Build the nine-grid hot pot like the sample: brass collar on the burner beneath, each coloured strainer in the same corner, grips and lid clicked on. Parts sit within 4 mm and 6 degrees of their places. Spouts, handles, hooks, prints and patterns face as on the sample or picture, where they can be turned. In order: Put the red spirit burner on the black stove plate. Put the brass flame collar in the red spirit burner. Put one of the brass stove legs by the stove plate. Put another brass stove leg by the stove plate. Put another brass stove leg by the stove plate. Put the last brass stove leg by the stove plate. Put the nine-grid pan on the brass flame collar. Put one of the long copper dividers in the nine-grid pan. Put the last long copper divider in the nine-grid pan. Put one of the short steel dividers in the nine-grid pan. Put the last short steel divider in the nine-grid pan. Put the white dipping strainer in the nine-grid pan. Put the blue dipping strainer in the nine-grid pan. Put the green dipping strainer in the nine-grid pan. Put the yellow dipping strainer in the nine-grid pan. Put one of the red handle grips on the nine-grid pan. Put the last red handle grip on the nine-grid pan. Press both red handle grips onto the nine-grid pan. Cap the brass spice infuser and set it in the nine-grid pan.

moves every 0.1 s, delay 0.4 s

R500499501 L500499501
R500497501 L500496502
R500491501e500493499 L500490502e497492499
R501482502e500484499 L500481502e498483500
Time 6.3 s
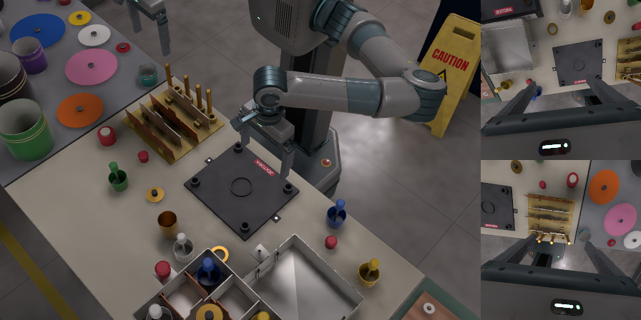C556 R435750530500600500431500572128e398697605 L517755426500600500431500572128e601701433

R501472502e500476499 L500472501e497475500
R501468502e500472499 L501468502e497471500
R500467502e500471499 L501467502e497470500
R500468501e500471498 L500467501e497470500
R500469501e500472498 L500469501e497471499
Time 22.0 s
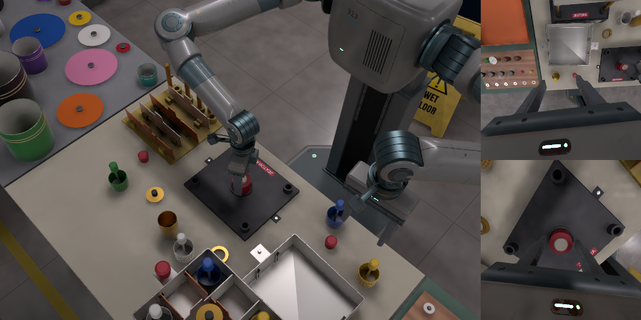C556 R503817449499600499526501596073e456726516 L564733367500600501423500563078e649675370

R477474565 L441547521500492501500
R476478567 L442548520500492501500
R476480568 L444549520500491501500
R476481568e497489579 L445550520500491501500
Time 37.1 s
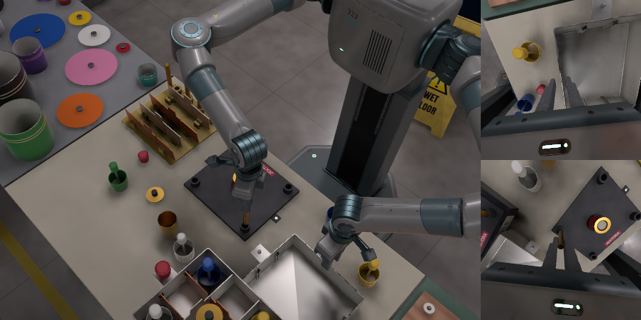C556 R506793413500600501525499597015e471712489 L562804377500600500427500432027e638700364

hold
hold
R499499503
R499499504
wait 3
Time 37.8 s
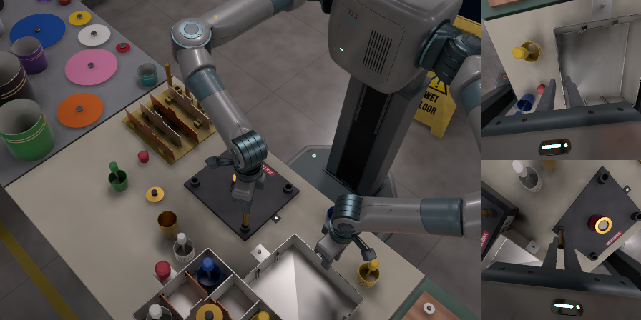C556 R506793412500600500525500597015e471712489 L562804377500600500427500432027e638700364

R500499501
R499503501
R499508500
R499513500
R499516500
R500518501
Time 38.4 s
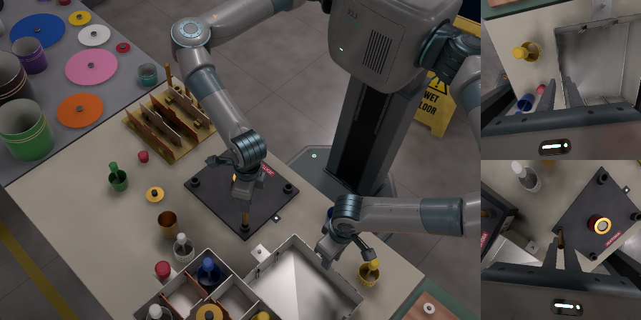C556 R506793413500600500525500597015e471712489 L562804377500600500427500432027e638700364

R500519502
R500519502
R499517502
R499512502
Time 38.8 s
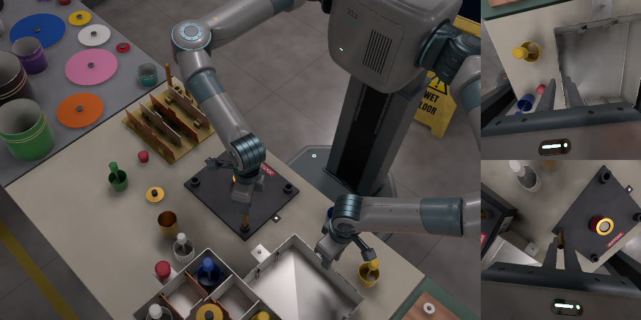C556 R506796412500600500525500597015e471714489 L562804377500600500427500432027e638700364

hold
hold
hold
R500507502
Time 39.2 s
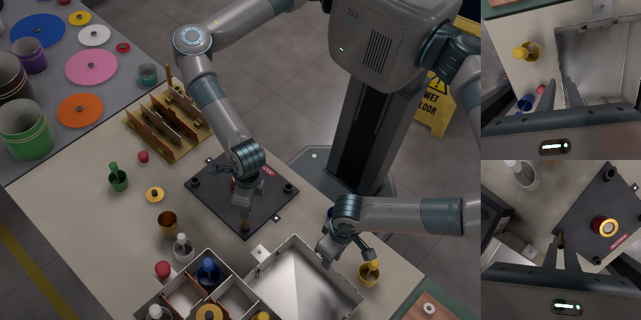C556 R506801412500600500525500597015e471717489 L562804377500600500427500432027e638700364

R500504502
R500501502
R500499502500500500518
hold
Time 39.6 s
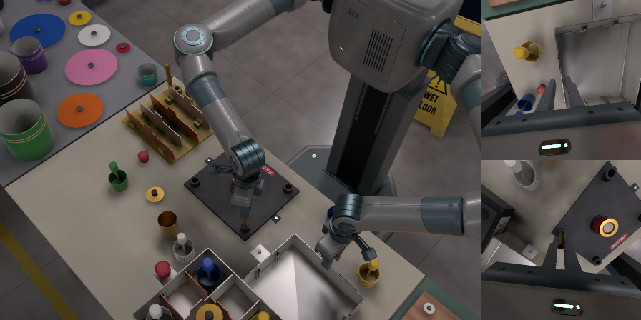C556 R506801412500600500525500597015e471718489 L562804378500600500426500432027e637700364

hold
hold
R500496502
R500489501
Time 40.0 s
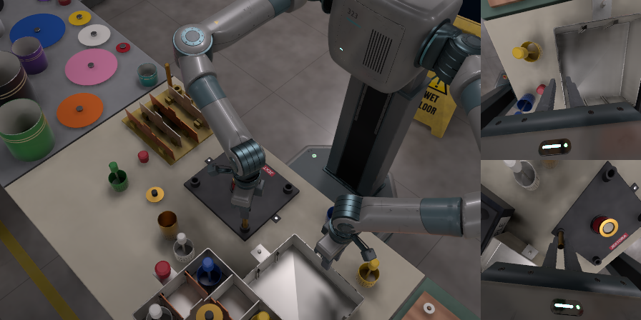C556 R506801412500600501525500597020e471717489 L562804377500600500426500432027e637700364

R499479502
R497465509e494477506
R494455519
R489457537
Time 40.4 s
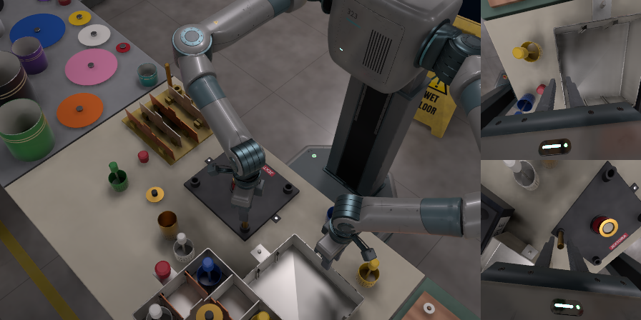C556 R506801413500600500525500597033e471717489 L562804377500600500427500432027e638700364

R483465554
R479477566
R476485572500501500507
R476491575
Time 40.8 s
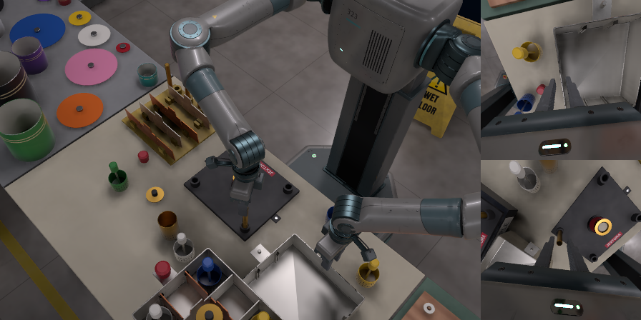C556 R505793414500600500525500597033e469712491 L562804377500600500427500432027e638700364

R476494576
R476497576
R476498576e479499572
R476499576501500499500e483497575
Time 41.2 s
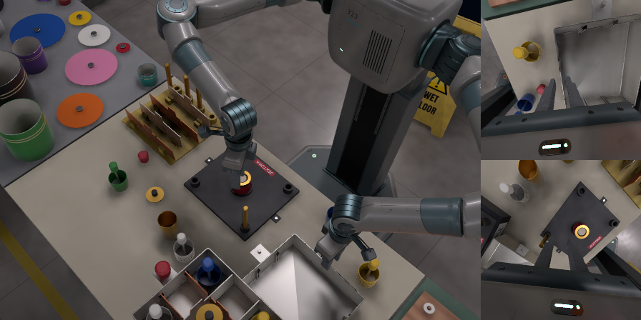C556 R499784431500600499526501597033e460705506 L562804378500600500426500432027e638700364

R476500576
R476501576
R476501576
R476502576
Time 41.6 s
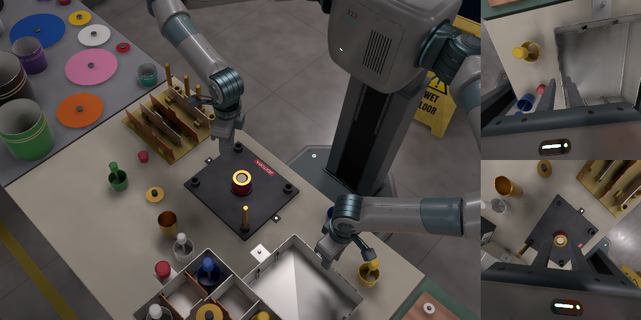C556 R492782454499600499526501597040e451705529 L562804377500600500427500432027e638700364

R477502575
R477504575e512505583
R477505575e517505584 Le496500500
R477508574e522507583
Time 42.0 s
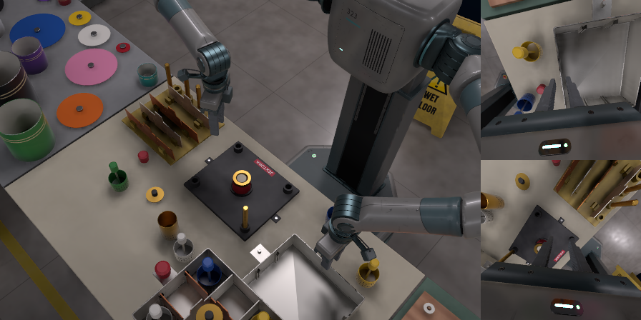C556 R484782477500600499526501596040e447704554 L561804378500600500427500432027e638700364

R478509573
R479511567
R482510558
R487507542
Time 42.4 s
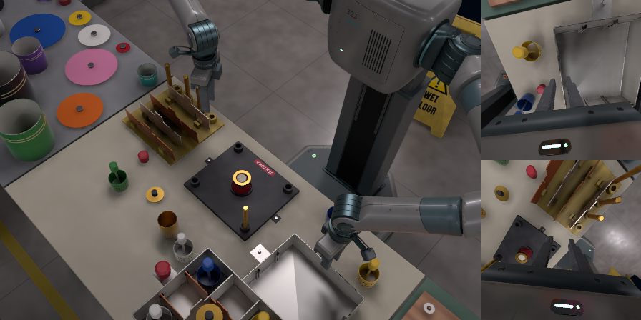C556 R476784500500600499526501597040e450706581 L561804378500600500427500432027e638700364

R493504527
R497502514
hold
hold
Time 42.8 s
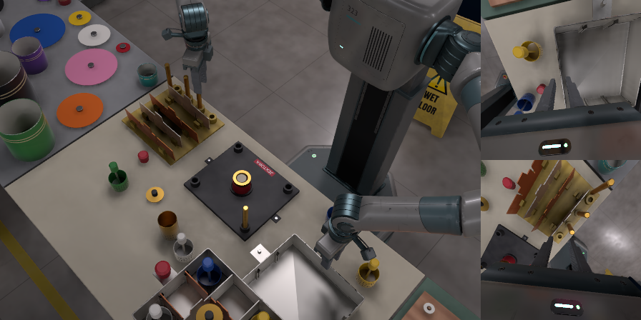C556 R469787521501600499526501597040e459709605 L561804378500600500427500432027e637699364

hold
hold
hold
hold
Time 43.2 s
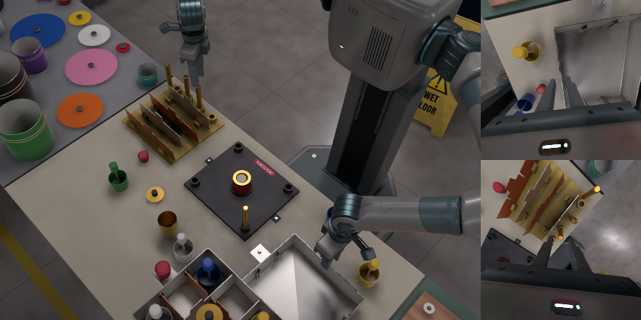C556 R467788527501600500526500597040e463709612 L561804378500600500427500432027e637699364

R501499499
R502499498
hold
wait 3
R500506501e499507498
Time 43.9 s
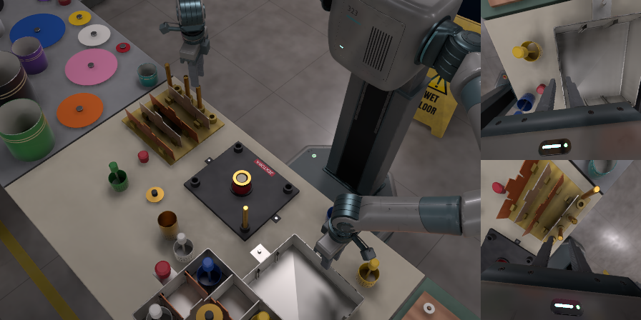C556 R467788527500600500526500597040e463709612 L561804378500600500426500432027e637699364

R500514501
R499524501
R500530501
R501531501
R501528501500500501500
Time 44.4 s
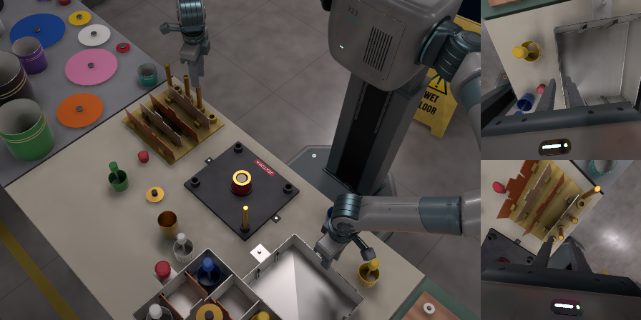C556 R467788527500600500526500597040e463710611 L561804378500600500427500432027e637699364

R501520500
R501513500
hold
hold
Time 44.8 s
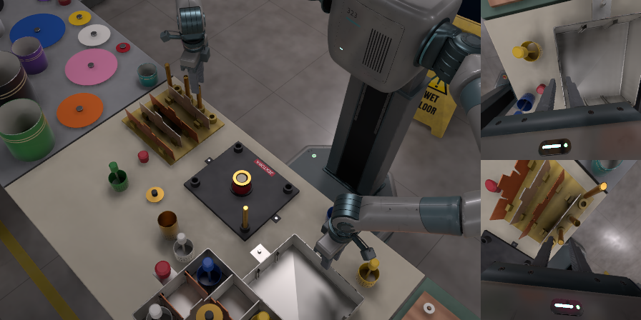C556 R467797527501600500526500597040e462713611 L561804378500600500426500432027e637700364

hold
R501500501500500500468
hold
hold
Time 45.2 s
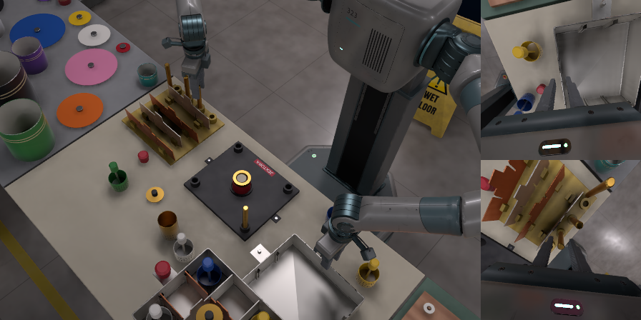C556 R467802527500600500526500596040e462714610 L561804378500600500427500432027e637700364

hold
hold
hold
R501490500
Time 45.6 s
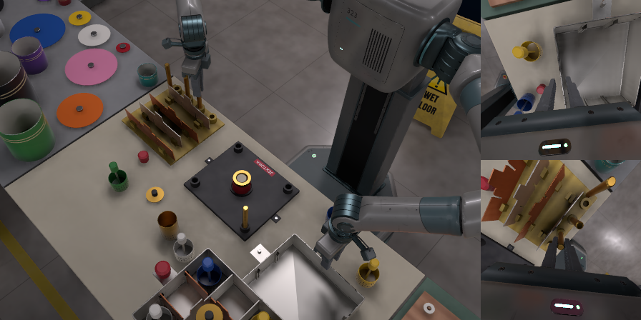C556 R467803527500600500526500596015e462715610 L561804378500600500427500432027e637700364

R502479499
R507465493500502500500
R515456484500505500500
R528459470500507500500
R539468457500508500500e475489448 Le498501500
R547480449500509500500
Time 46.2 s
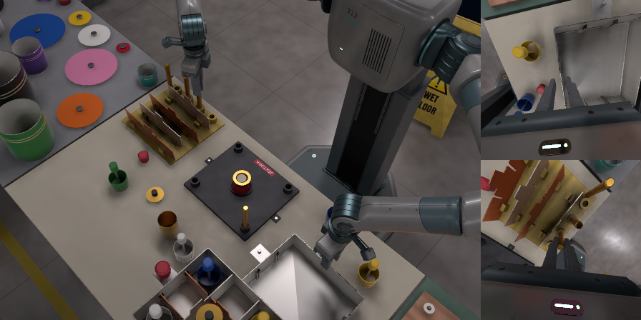C556 R467801527500600500526500596015e462714610 L561804378500600500427500432027e637700364

R550487444500509500500
R552493443500510500500
R553496443500510499500e478499407
R554498443499510499500e485500404
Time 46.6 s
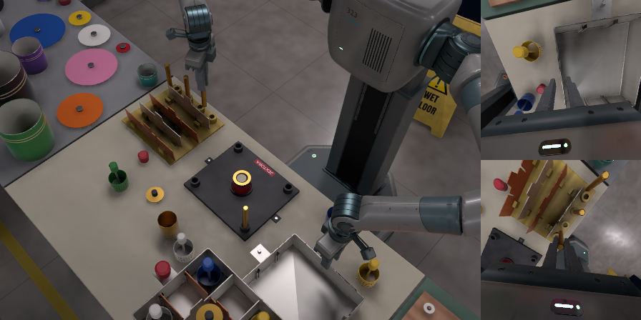C556 R473789520500600500532500595015e458712603 L561803378500600500427500432027e637700364

R554500443499510499500e492500403
R554501443499510500500
R553502443499511500500
R553502442499511500500
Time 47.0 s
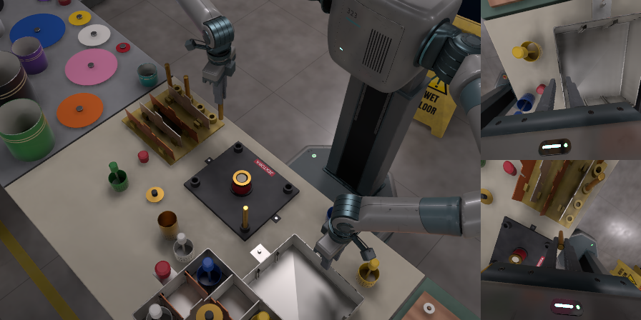C556 R488786503499600501542500591015e449710577 L561804378500600500427500432027e637700364

R553503442499511500500e519506407
R553505443499511499500
R553507443499511500500
R552509444499511500500
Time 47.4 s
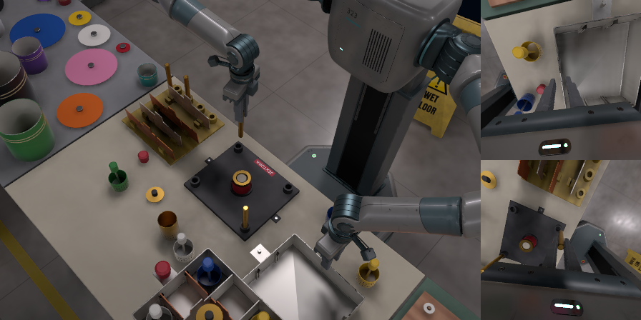C556 R504786485499600501551500586015e448710546 L561804378500600500427500432027e637700364

R551512445499510500500
R546512451499509500500 L500499501
R539512459499508499500
R527508472
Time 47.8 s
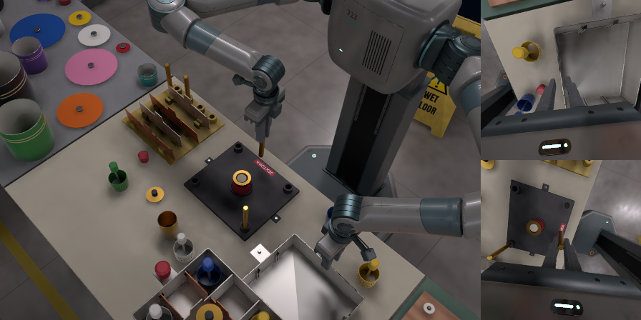C556 R520788467500600501561500579015e454713518 L562804377500600500427500432027e638700364

R516505483e515505481
Re506500492
R503501498500501500500
hold
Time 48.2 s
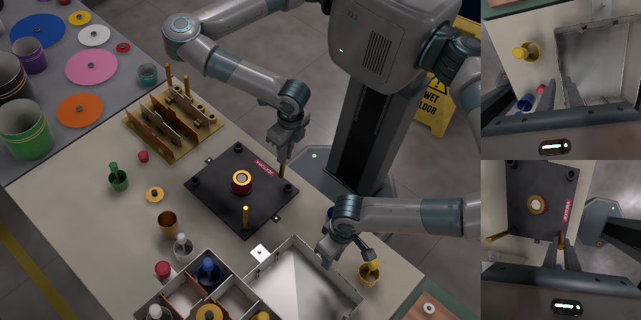C556 R535792450499600501569500572015e465717497 L562804377500600500427500432027e638700364

hold
hold
hold
hold
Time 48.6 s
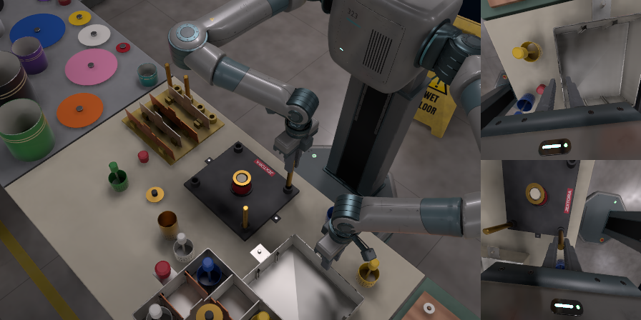C556 R539793446500600500571500571015e469718492 L561804377500600500426500432027e637700364

hold
hold
R499499502
hold
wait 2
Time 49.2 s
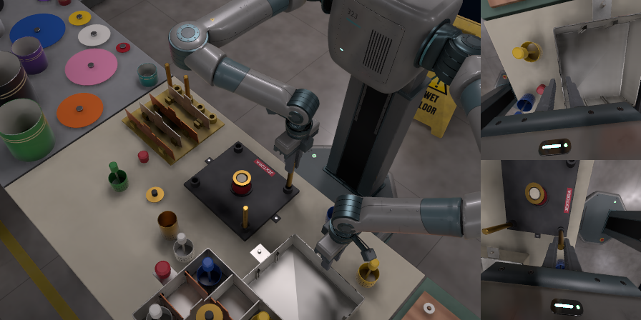C556 R539794446500600500571500570015e469718492 L562804377500600500427500432027e638700364

R500499502
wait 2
R500504502
R501509502499500500500
R501514502
R501516502
R500517502
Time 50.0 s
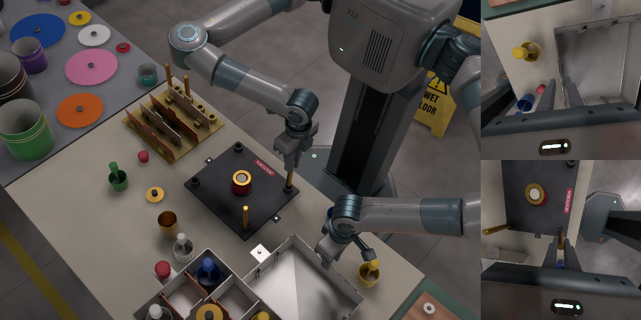C556 R539794446500600500571500570015e469718492 L562804377500600500427500432027e638700364

R500518502
R500519502
R499518502
hold
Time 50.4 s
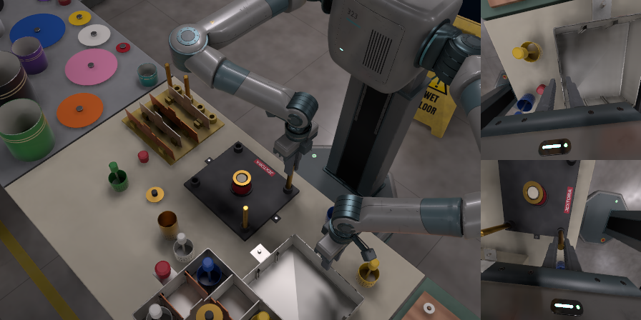C556 R539798446500600500571500570015e469720493 L562804377500600500427500432027e638700364

R500510502
hold
hold
R500507502
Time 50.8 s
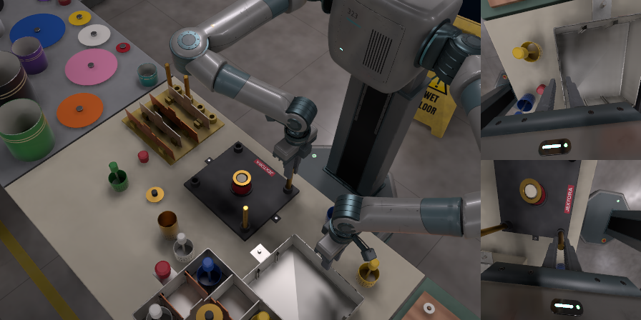C556 R539802446500600500571500570015e469724493 L562804377500600500427500432027e638700364

R500504502
R500501502
R500499502499500500518
hold
hold
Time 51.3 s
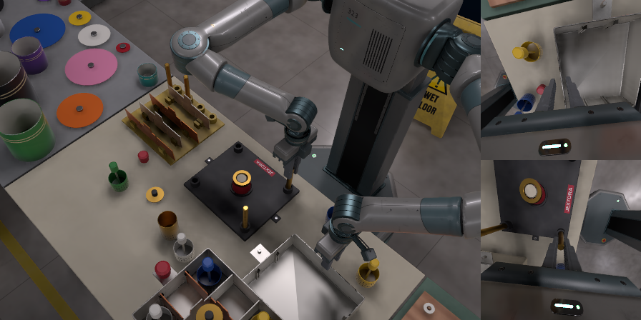C556 R539802446500600499571500570015e469724493 L562804377500600500427500432027e637700364

R500497502
R500496502
R500489501
R499479502
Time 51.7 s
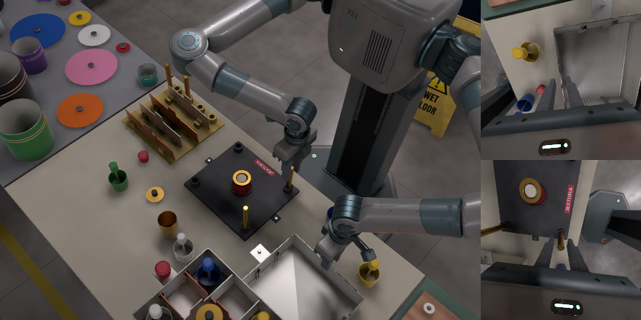C556 R539802446500600499571500570033e469724493 L561804377500600500427500432027e638700364

R495464506
R489454514
R477456528
R465465541e470473547
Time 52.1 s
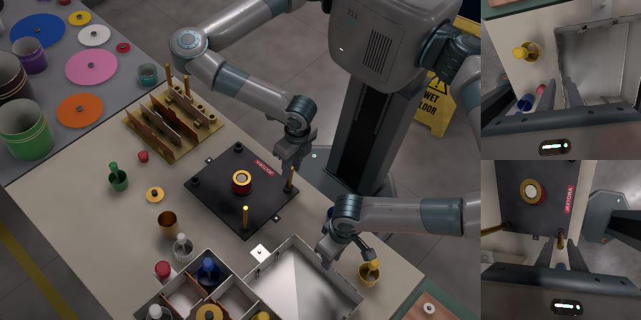C556 R539800446500600499571501570033e469723493 L562804377500600500427500432027e638700364

R455477552501499500500
R451485557501499500507
R449491559
R449495559
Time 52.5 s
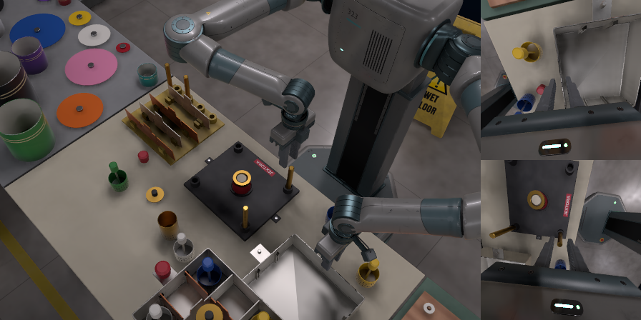C556 R535788450500600498571501570033e465716497 L562804377500600501427500432027e638700364

R449497559e475498588
R449498559e482497591
R449499560e488497594
R448500560e494499597
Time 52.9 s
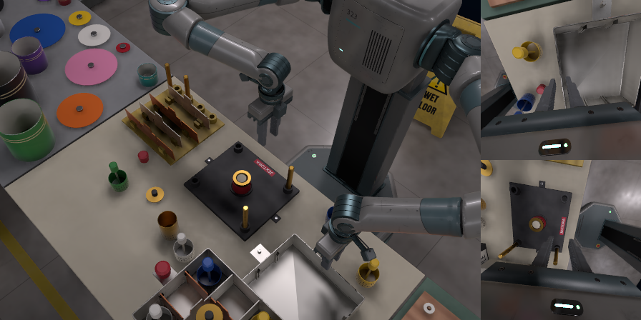C556 R520783467500600499571501571040e455711517 L561804377500600500426500432027e638700364

R448500559e502500596
R449501559e508500595
R449501559e514502593
R449502559e520502590
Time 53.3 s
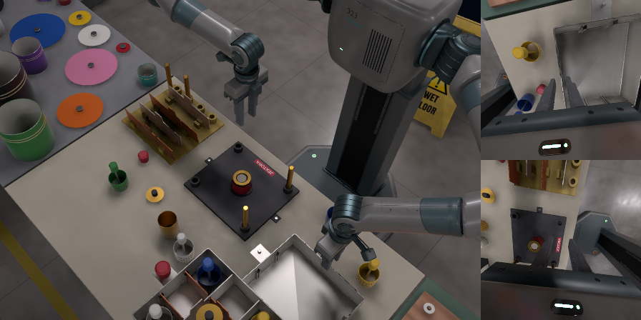C556 R504783485500600499570501571040e448710545 L561804377500600500427500432027e638700364

R449503559e525502585
R449505559e529502579
R449506559e532502573
R449507558
